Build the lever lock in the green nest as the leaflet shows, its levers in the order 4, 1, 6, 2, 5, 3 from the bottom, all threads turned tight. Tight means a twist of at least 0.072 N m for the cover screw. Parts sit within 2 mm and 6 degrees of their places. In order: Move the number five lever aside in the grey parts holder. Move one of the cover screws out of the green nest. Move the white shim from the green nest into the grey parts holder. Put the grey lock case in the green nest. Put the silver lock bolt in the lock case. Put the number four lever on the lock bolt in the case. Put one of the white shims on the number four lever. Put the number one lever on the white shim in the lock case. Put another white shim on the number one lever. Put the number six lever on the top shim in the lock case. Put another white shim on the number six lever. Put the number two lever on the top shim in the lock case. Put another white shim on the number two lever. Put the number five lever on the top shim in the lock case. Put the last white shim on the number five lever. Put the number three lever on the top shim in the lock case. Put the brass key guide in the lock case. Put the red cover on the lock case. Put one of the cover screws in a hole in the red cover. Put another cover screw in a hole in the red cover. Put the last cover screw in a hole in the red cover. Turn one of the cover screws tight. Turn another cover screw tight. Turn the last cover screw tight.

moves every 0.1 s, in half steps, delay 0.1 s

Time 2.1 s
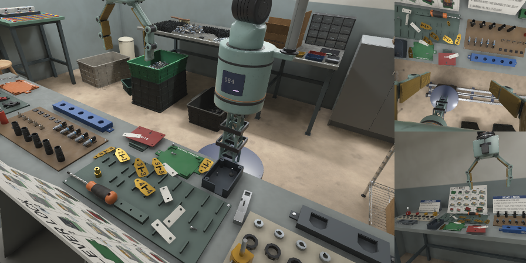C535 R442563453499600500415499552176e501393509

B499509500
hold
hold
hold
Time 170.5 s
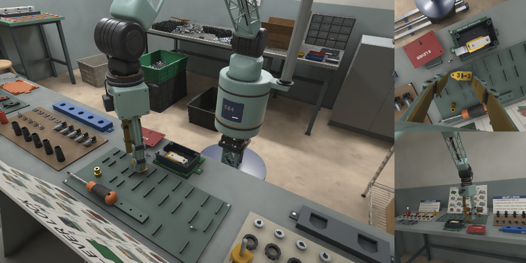C535 R455620391500600500548500412080e503457465

R497518494500486500500
R497522494500490498500
R498516498500494500500
R498516498500498500500
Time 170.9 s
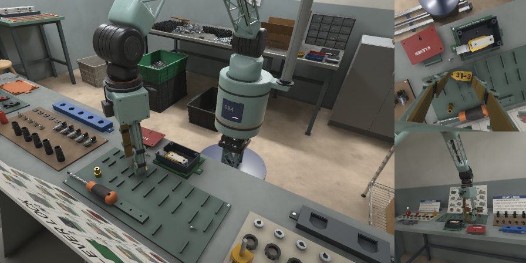C535 R454623390500600500554500416080e502460463

R500514498
R500508500
hold
hold
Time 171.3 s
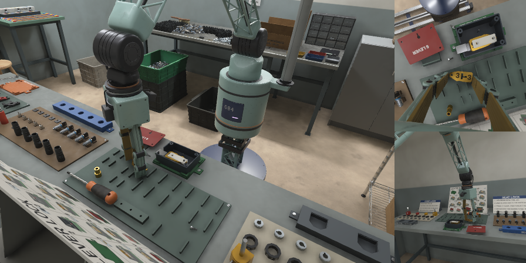C535 R454625390500600500554500416080e501461462

hold
R500500500500500500490
hold
hold
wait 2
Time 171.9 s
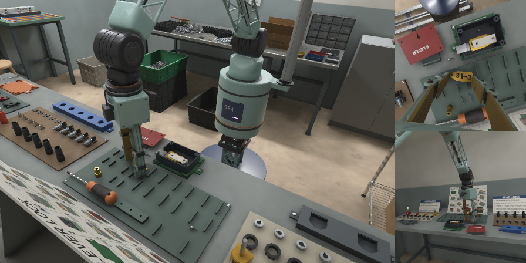C535 R454625390500600500554500416074e501461462

hold
R500500500500500500495
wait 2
R500484500
R500466500500502500500
R504456502500508500500
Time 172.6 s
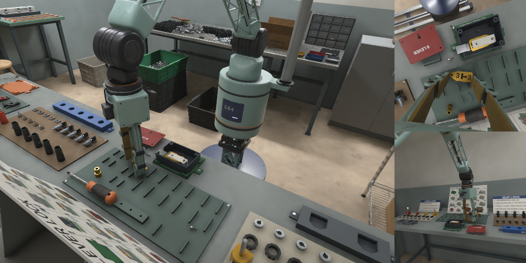C535 R454622390500600500554500416074e502459464

R508462503500518500500
R518474504502540500500
R525486506502560500500
R531496507502570500500
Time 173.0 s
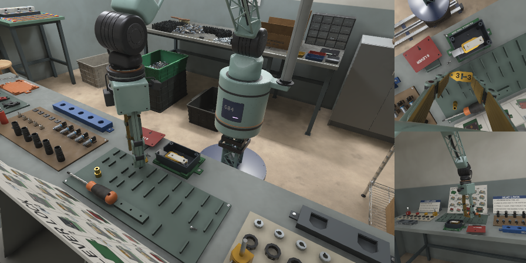C535 R457616390500600500534500406074e505455466

R533496509500572500500
R533496507500574500500
R533498509500574498500
R531498507500574498500
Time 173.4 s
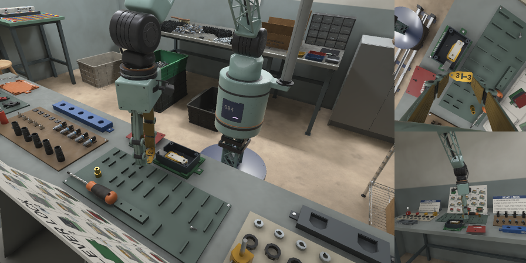C535 R465615393499600500473500404074e510451468

R531498509500574498500
R533498507500574498500
R533498509500574498500
R533498507502576498500
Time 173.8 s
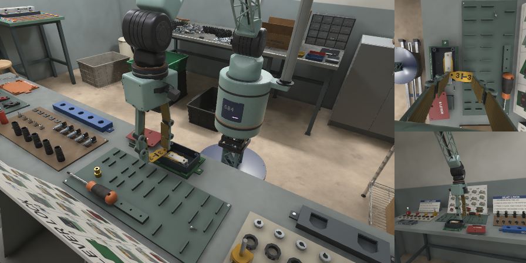C535 R471615394500600500431500428074e513449469

R531498507502576500500
R531498509502574500500
R533498509500574500500
R533496507500574498500
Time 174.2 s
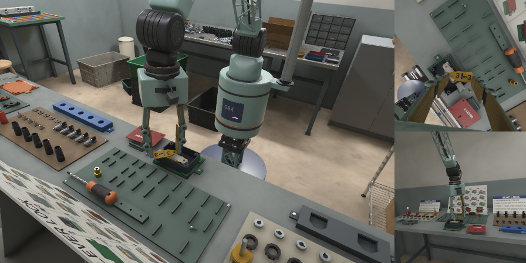C535 R478615396499600500403499477074e517447470

R533498509500574498500
R531498509500572498500
R529500507500566498500
R524502504500552498500
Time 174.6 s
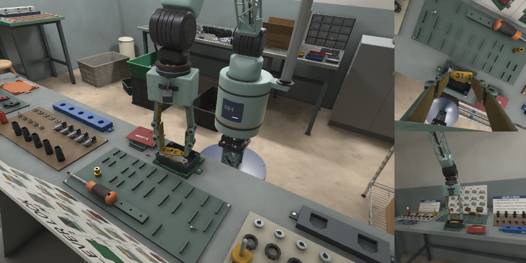C535 R486614398500600500407500536074e521444471

R516504504500536500500
R508510503500520500500
R502516502500508498500
R500514500500502498500
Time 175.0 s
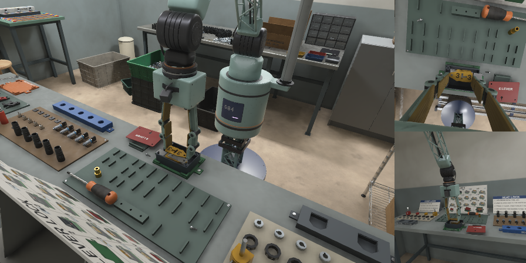C535 R488616399500600500415500553074e522445471

R500504500
R500498500500500502500
hold
hold
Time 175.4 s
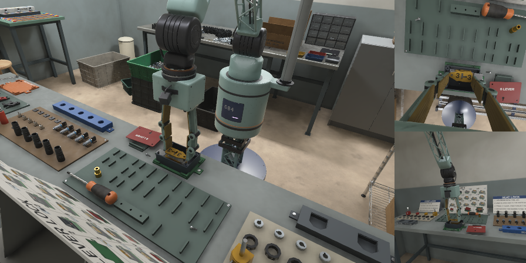C535 R488617399500600500415500553074e522445470

R500508500500502500500
R500514500502502500500
R500516500
R500512500
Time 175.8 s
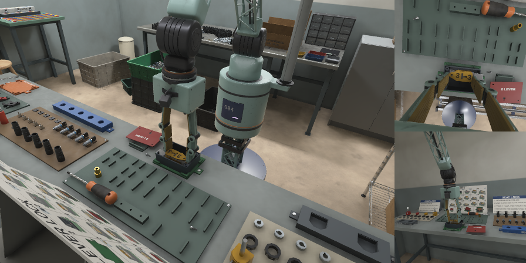C535 R488619399500600501416499554074e521446469

hold
R500506500
hold
R500500500
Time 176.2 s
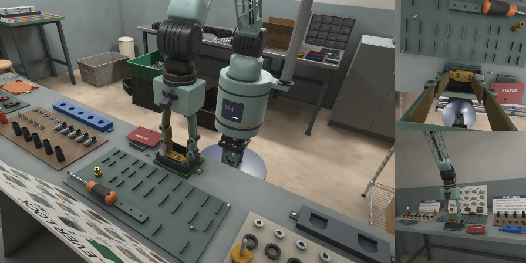C535 R488620399500600501416499554074e521447468

R500500500500500500510
R500500500500500500504
hold
hold
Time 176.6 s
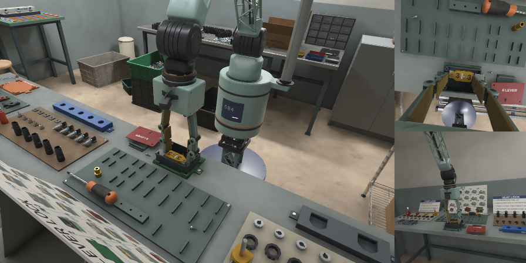C535 R488620399500600501416500554082e521447468

hold
hold
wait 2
R496486498
R484472494500500500460
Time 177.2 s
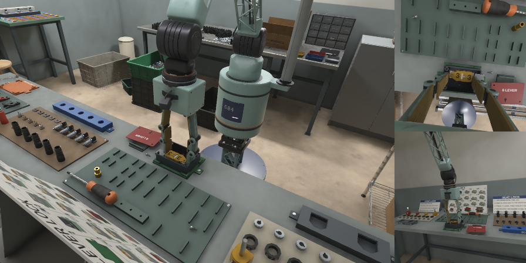C535 R488620399500600501416499554078e521446469

R451474485500500500460
R414488474500500500460
R391496465500500500460
R383494465500500500471
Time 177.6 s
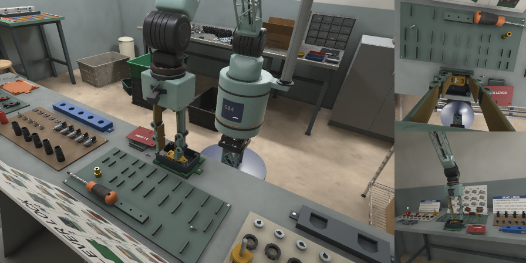C535 R475615394500600501416500554044e513450468

R377496462
R377498460498498502500
R379496462
R385496465
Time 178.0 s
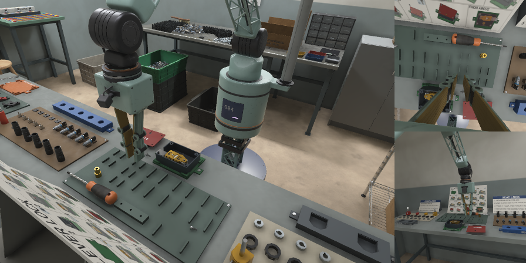C535 R449614386502600501415501553022e499461464

R401498468
R422500474
R453508485
R480514494
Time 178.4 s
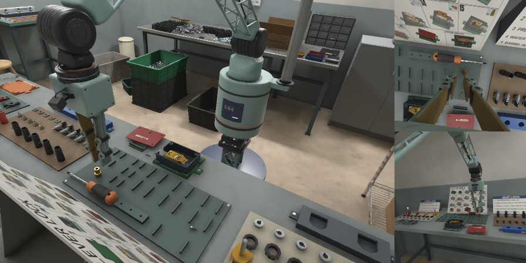C535 R430613380502600501415501553022e489470461

R496510498
R500504498498500504500
hold
hold
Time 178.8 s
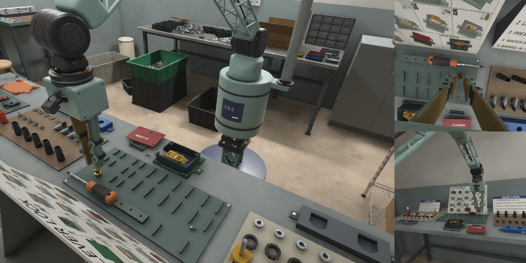C535 R429615380500600500415500553022e489470461

hold
R500512500
R498524498498502502500
R498528498
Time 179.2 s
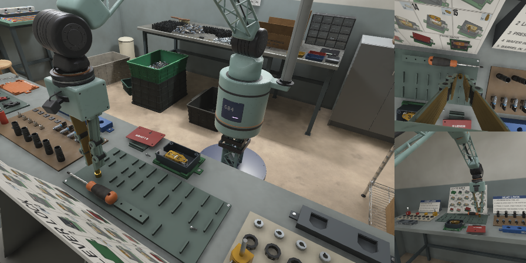C535 R429617380500600500415500553022e489471460

R500520500
R500512500500500500500
hold
hold
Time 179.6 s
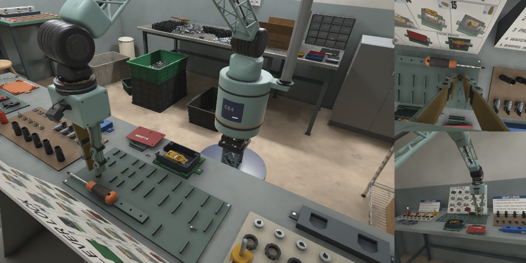C535 R429621379499600499415500553022e489472459

R500498500500500500487
hold
hold
hold
hold
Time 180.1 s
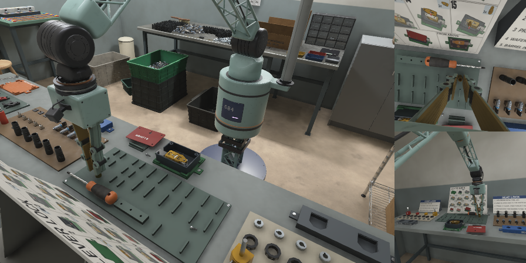C535 R429621379499600499415500553013e489472459

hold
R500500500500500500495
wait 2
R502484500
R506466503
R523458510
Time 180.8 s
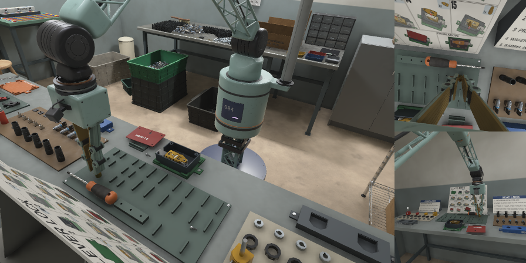C535 R429620379499600499415500553013e489471460

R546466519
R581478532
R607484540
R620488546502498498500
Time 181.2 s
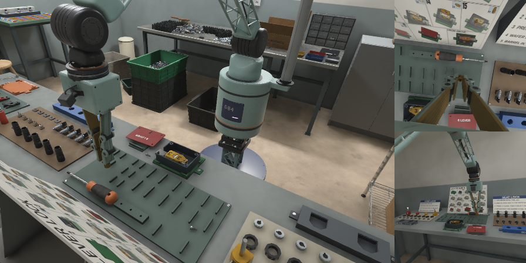C535 R442612385498600498416500554013e500458466

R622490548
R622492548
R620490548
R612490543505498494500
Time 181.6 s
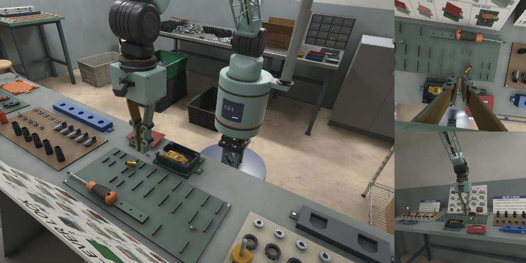C535 R468610395497600498415499553006e516445473

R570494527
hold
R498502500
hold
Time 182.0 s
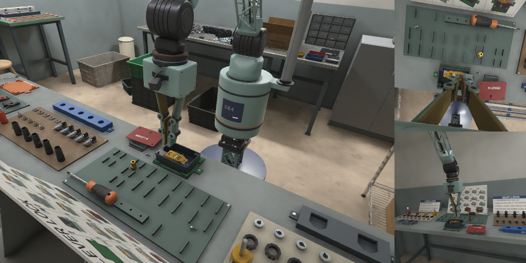C535 R480609400498600499415499552006e521442476

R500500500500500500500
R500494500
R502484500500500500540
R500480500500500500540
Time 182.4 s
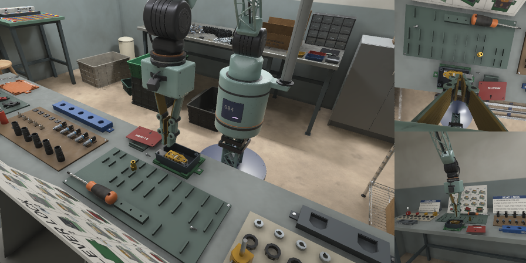C535 R480608400499600499415499552006e521441476

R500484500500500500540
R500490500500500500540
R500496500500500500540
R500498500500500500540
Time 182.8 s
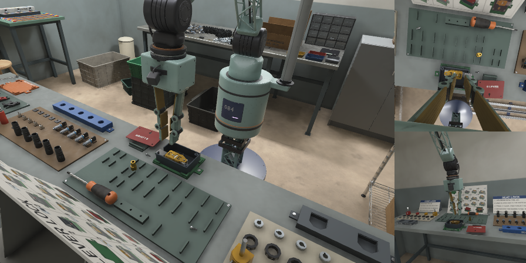C535 R480605400499600499415499552041e521440477

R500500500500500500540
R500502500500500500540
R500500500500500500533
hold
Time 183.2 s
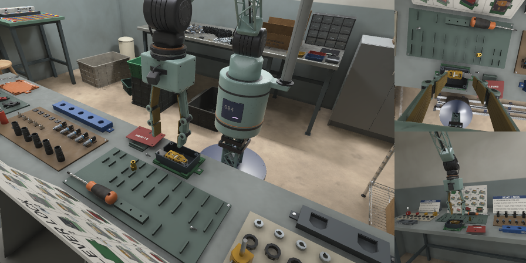C535 R480605400499600499415499552098e521440478

R500500500
hold
hold
R486504495500502500460
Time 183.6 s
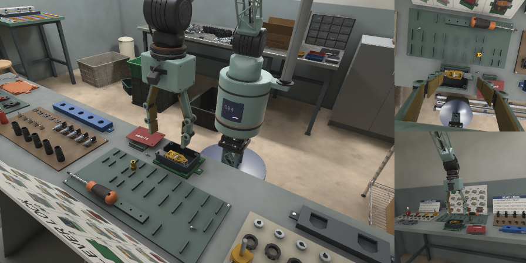C535 R480605400499600499415499552110e521440478

R469510487500506500460
R444520477502510498460
R425524469502514498460
R415530466500516498460
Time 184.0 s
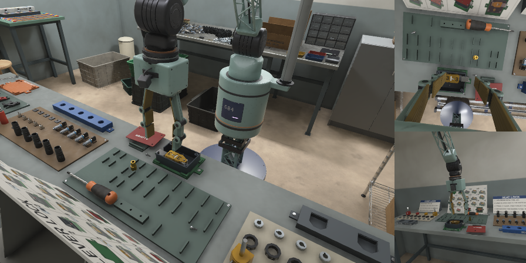C535 R472608396499600500418499557080e514447472

R419528468498516500460
R432524473498512502460
R450520479498508502463
R473516487
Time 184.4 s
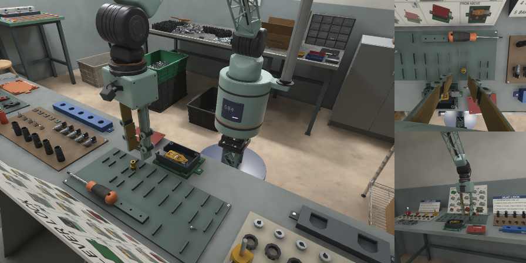C535 R456613390501600501424501565038e504456466

R488514495498502504500
R498510498
hold
hold
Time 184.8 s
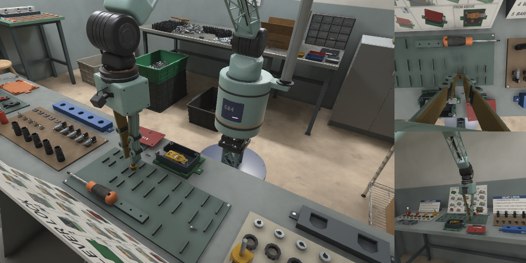C535 R453616389501600500425500566023e503457465

hold
hold
R500512500502504500500
R500524500
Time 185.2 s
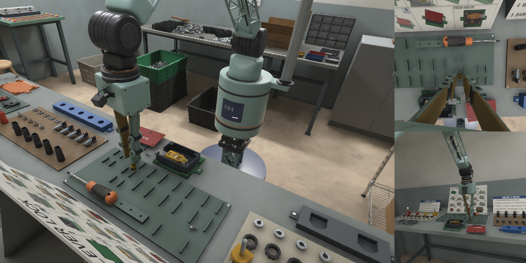C535 R453616389500600500425500566023e503457465

R500528498500502500500
R500520500
R500512502
hold
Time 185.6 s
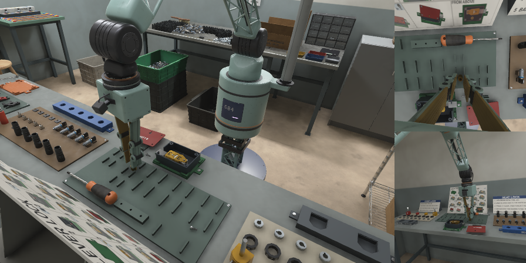C535 R453621388500600500426500567023e502459463

hold
R500498498500500500485
hold
R500500500
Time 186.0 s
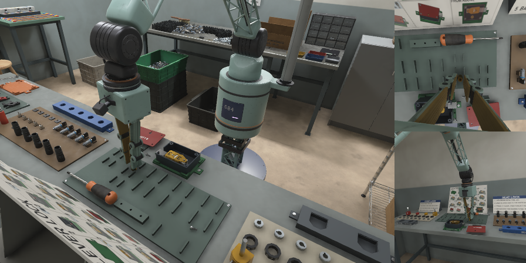C535 R453621388500600500426500567023e502459463

hold
hold
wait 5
R498502500
hold
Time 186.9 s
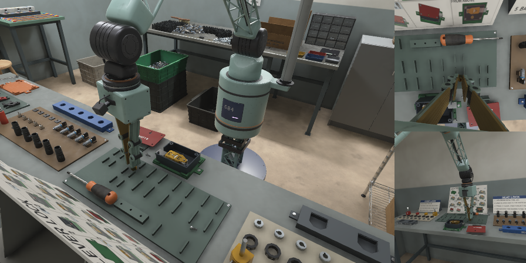C535 R453621388500600500426500567012e502459463

hold
hold
R500486502
R502470502
R510456503
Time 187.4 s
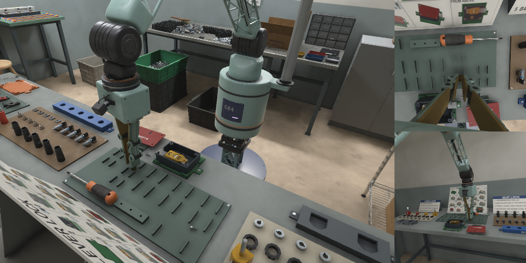C535 R453619389500600500426500568012e502458465

R520458506500498500500
R544466518502494500500
R570476527502490500500
R593482537502486500500
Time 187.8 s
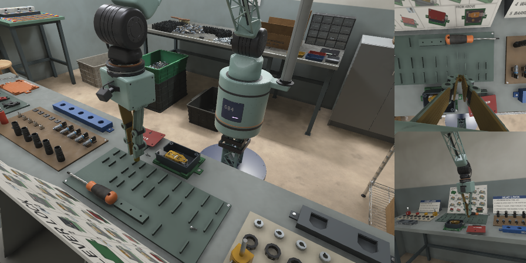C535 R458612391500600500425500566012e507453468

R606490542502484498500
R606494542502484496500
R597496537502486496500
R574498529503490494500
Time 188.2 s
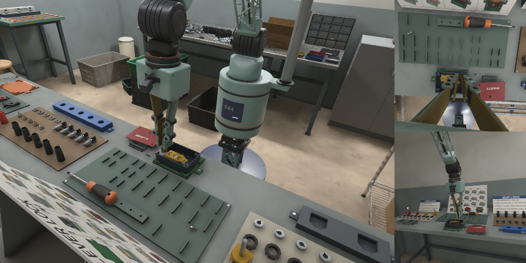C535 R482609400498600499417499556012e523441476

R548504521503494494500
R523512510
R508516503502498496500
R500512500
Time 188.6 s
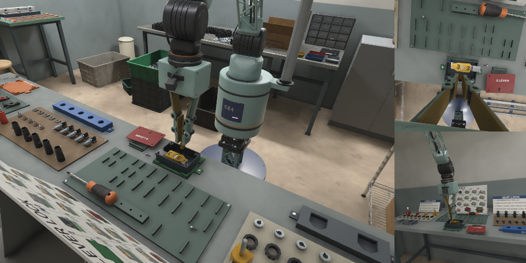C535 R491610404499600500415499553012e526439477

hold
hold
hold
R500506500
